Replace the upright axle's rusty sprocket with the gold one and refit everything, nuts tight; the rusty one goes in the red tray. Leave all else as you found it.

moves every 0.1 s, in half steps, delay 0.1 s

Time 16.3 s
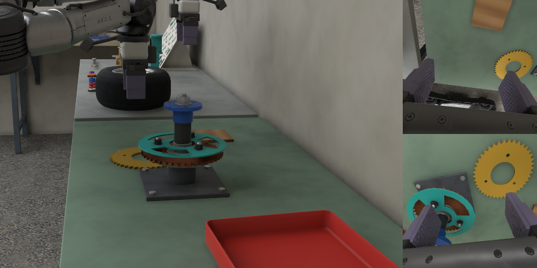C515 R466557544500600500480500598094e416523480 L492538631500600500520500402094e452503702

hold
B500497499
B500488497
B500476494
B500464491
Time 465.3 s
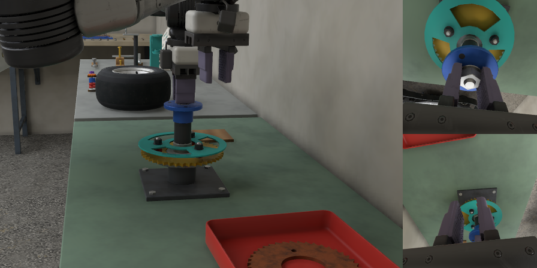C515 R509537477500600500405500470023e452510422 L494556525500600500499500400025e477506605

L500500500500610500500
L500500500500610500500e502500500
L500500502500610500500
L500500502500610500500
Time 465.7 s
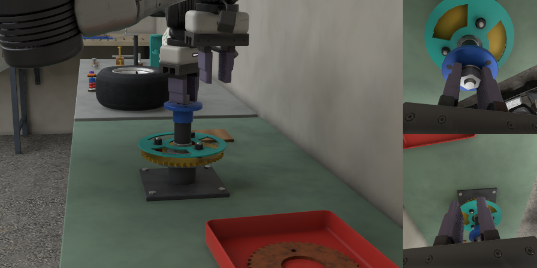C515 R509537477500600500405500470023e452510422 L494557525500600500425500434025e477506604

L500500502500610500500e502498500
L500500502500610500500
L500500502500610500500
L500500502500610500500e502498500
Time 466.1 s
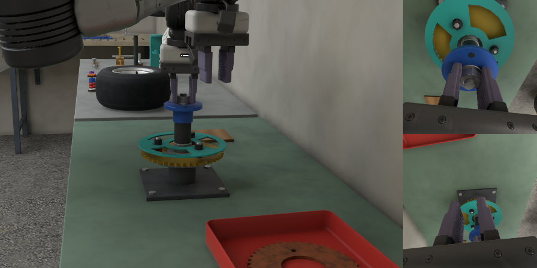C515 R509537477500600500405500470023e452510422 L494557525500600500401500512025e477506604

L500500502500610500500
L500500502500610500500
L502500502500610500500
L502500502500610500500e502496500
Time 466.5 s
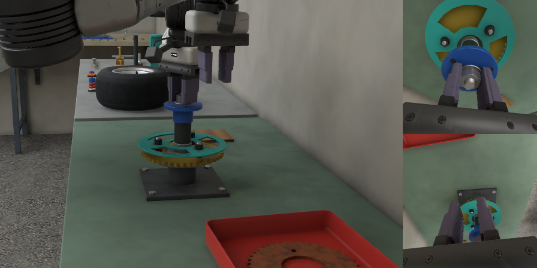C515 R509537477500600500405500470023e452510422 L494557525500600500442500582025e477507605

L502500502500610500500
L502500502500608500500
L502500502500602500511
L502500500500564500500
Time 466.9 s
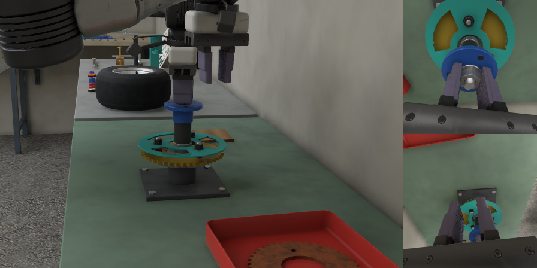C515 R509537477500600500405500470023e452510422 L494557525500600500521500598025e477507605

hold
hold
L500500500
hold
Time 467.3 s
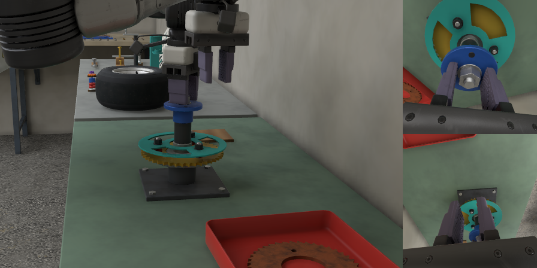C515 R509537477500600500405500470023e452510422 L494557525500600500539500592036e477507605

L500500500500492500500
L500500500500454500500e502490498
L500500500500412500500
L500500500500394500500
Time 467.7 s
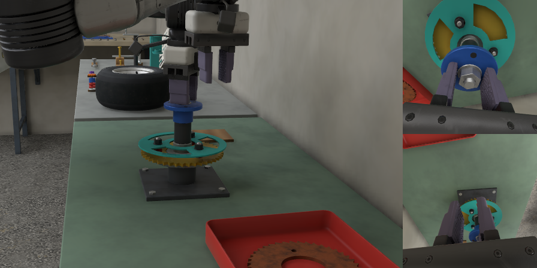C515 R509537477500600500405500470023e452510422 L494557525500600500515500599036e477506605

L500500500500392500500
L500500500500390500500e502496498
L500500500500390500500
L500498500500390500500
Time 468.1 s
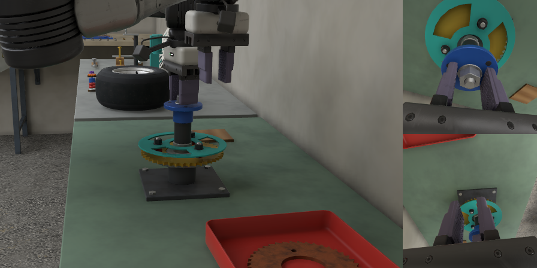C515 R509537477500600500405500470023e452510422 L494557525500600500438500578036e477506605

L500500500500388500500
L500500500500390500500e500498502
L500500500500392500500
L500500500500390500500e502496500
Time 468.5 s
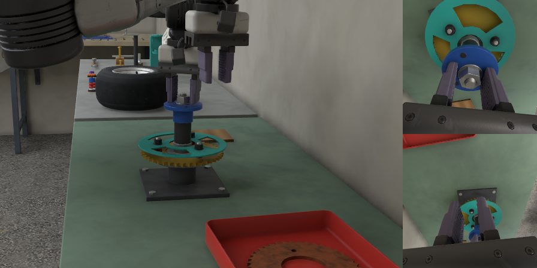C515 R509537477500600500405500470023e452510422 L494557525500600500400500506036e477506605

L500500500500390500500
L500500500500390500500
L500500500500390500500e502500500
L500500500500390500500
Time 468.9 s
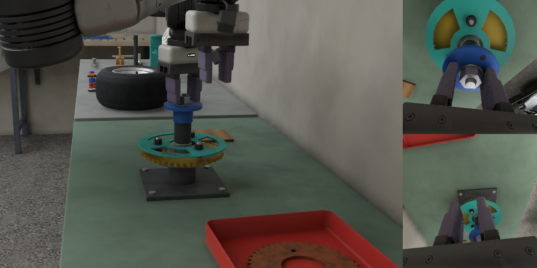C515 R509537477500600500405500470023e452510422 L494557525500600500429500430036e477506605

L500500500498390500500e502496502
L500500500498390500500
L500500500500390500500
L500502500500390500500e502498500
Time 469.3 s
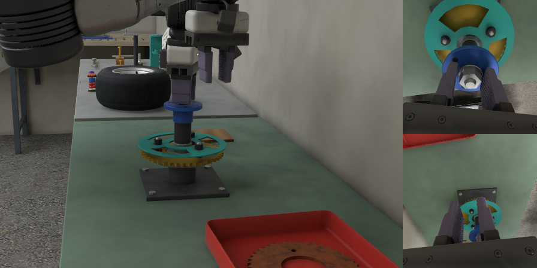C515 R509537477500600500405500470023e452510422 L494557525500600500505500400036e477506605

L500500500500398500479
L500498500500436500500
hold
hold
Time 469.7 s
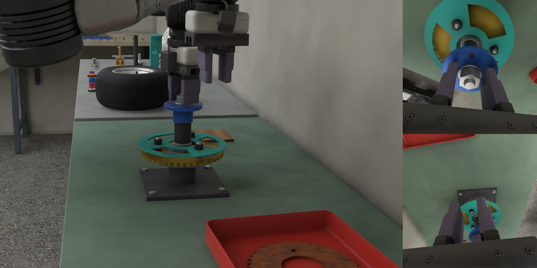C515 R509537477500600500405500470023e452510422 L494557525500600500560500420034e477506605

hold
hold
hold
hold
L500500500500546500500
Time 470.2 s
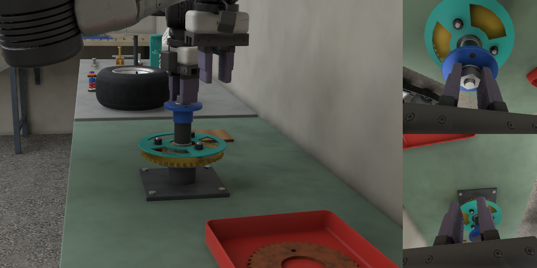C515 R509537477500600500405500470023e452510422 L494557525500600500560500420025e477506605

L500500500500590500500e500498500
L500500500500606500500
L500500500500608500500
L500500500500608500500
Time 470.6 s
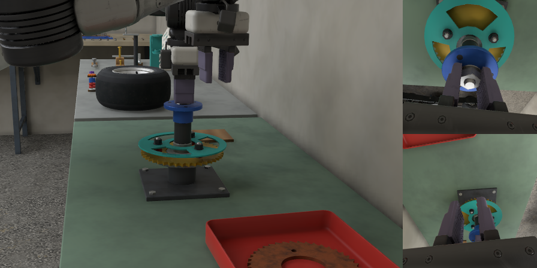C515 R509537477500600500405500470023e452510422 L494557525500600500490500401025e477506605

L500500500500608500500e502498500
L500500500500608500500
L500500502500608500500
L500500502500608500500e502500500
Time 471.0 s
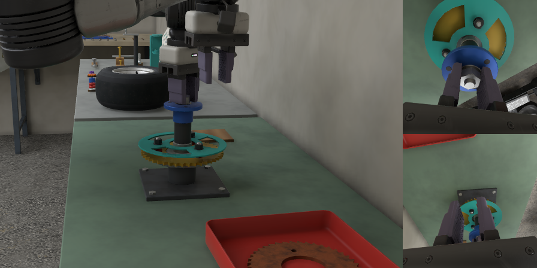C515 R509537477500600500405500470023e452510422 L494557524500600500420500440025e477506605

L500500502500608500500
L500500502500608500500
L500500502500608500500e500498502
L500500502500608500500
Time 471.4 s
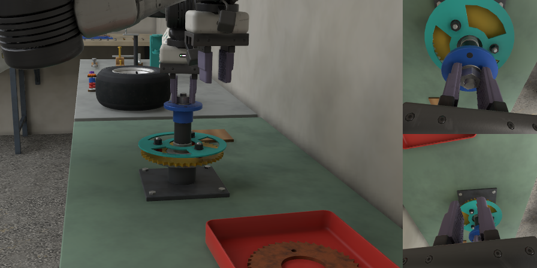C515 R509537477500600500405500470023e452510422 L494557524500600500402500518025e477506604

L500500502500606500500
L502500502500608500500e500498502
L502500502500608500500
L502500502500608500500
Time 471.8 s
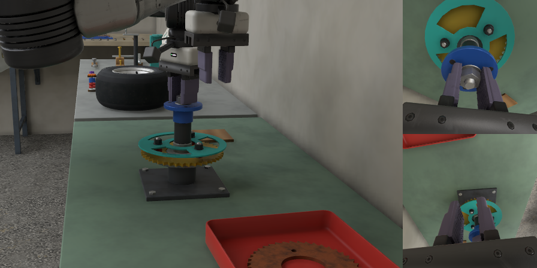C515 R509537477500600500405500470023e452510422 L494557525500600500446500584025e477506604

L502500502500608500500
L502500502500608500500e500496502
L502500502500608500500
L502500500500608500500
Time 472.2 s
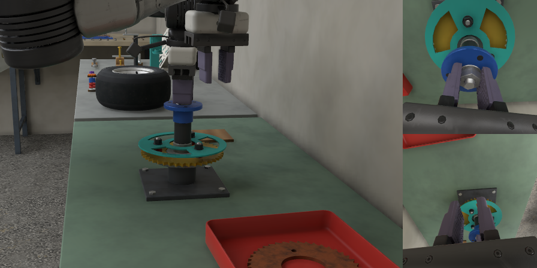C515 R509537477500600500405500470023e452510422 L494557525500600500525500597025e477506605

L502500500500600500500
L502500500500564500500
L502500500500528500500
hold
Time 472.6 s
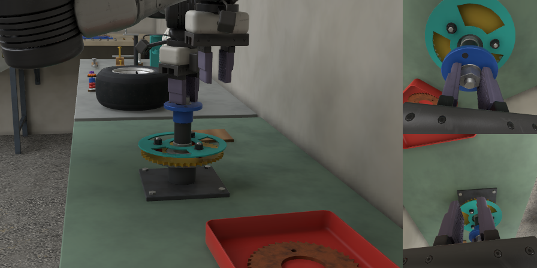C515 R509537477500600500405500470023e452510422 L494557525500600500565500576026e477507605

hold
L500500502500504500510
hold
hold
hold
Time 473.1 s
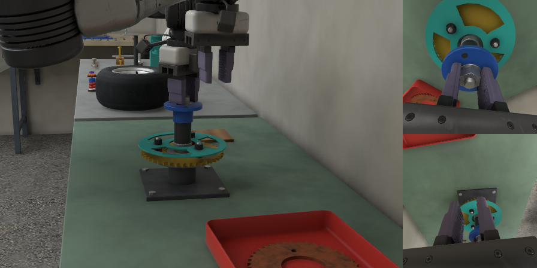C515 R509537477500600500405500470023e452510422 L494557525500600500566500575036e477507605

L500498500
Re500502500 L500482498e500482500
L498464500500502500524
L486446501
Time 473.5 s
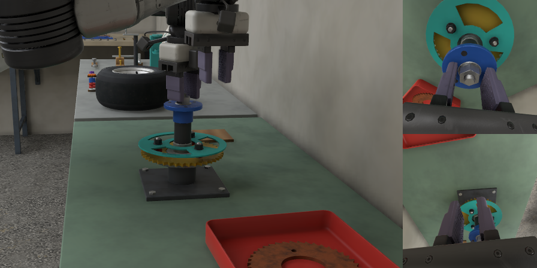C515 R509537477500600500405500470023e452511422 L494553525500600500567500574045e477504605

L468442505
L441454508
L417472511
L397480513e498476518
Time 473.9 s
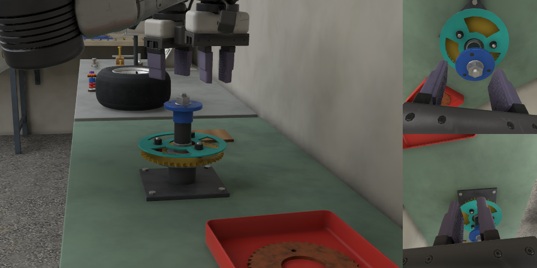C515 R509537477500600500405500470023e452511422 L482543526500600500567500574060e477499608

L387480516e497474512
L397482515e498484504
L413486511
L439490508
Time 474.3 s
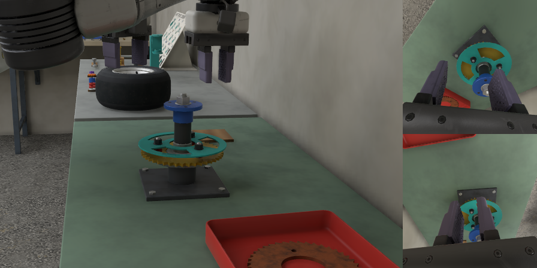C515 R509537477500600500405500470023e452511422 L460539530500600500567500574060e476494610

L464494504
L484498502
L494500501500500500500
L498500500
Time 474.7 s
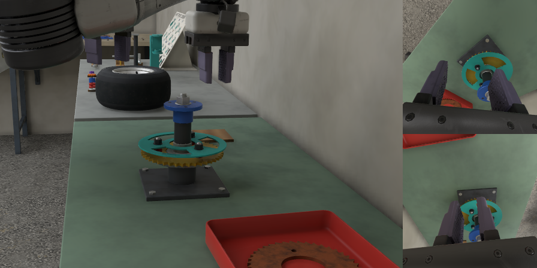C515 R509537477500600500405500470023e452511422 L455538530500600500567500574060e476494609

hold
hold
hold
hold
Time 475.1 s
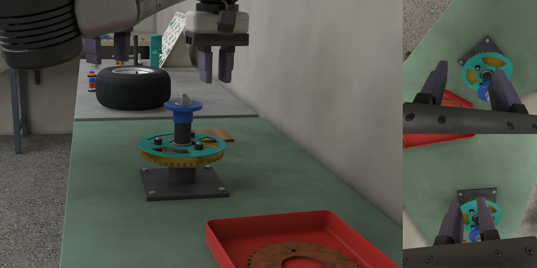C515 R509537477500600500405500470023e452511422 L454538530500600500567500574060e476494609

hold
hold
hold
hold
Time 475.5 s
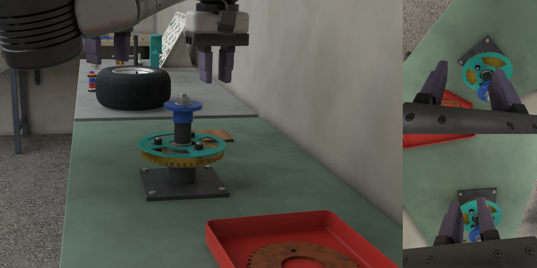C515 R509537477500600500405500470023e452511422 L455538530500600500567500574060e476494609

done
